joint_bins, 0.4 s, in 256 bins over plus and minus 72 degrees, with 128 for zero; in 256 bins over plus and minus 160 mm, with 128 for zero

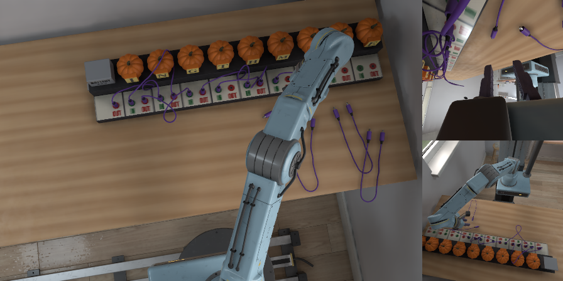R joints 19 62 -28 54 -10 126 -45, 595 -254 122, -28 46 -84, -70 -69 -15, 33. Torso joints 531. Base. Camera 334 7 1200, 15 -3 -99, -17 -99 0

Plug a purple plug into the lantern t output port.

135 139 128 119 126 153 146 137 128 128 128 128
